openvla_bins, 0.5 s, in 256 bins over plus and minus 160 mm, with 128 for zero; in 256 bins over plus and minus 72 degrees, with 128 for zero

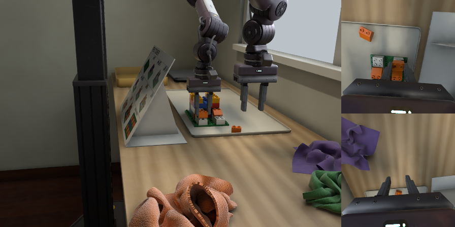R 234 -20 958, -1 96 29, -99 3 -14, 40. L 114 -9 1181, 0 96 29, -99 4 -13, 30. Base. Camera 394, 1 -96 -29

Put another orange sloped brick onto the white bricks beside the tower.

128 128 128 128 128 128 94 127 137 131 128 128 128 0 128 128 128
